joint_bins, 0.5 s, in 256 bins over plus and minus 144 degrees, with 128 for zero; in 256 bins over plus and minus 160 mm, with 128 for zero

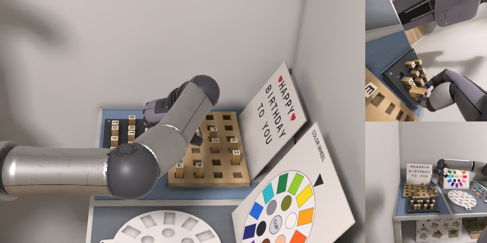R joints 114 57 65 91 -34 -71 -120, 491 -137 94, 36 31 -88, -66 75 -1, 6, tips 12 26 104, 13 51 105, 5 37 56, -8 35 50. Torso joints 647. Base. Camera -194 -986 927, 53 60 -60, 77 -64 4

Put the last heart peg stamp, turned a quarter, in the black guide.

128 129 128 130 128 125 124 0 128 128 128 128 128 128 128 128 128 128 128 128 128 128 128 128
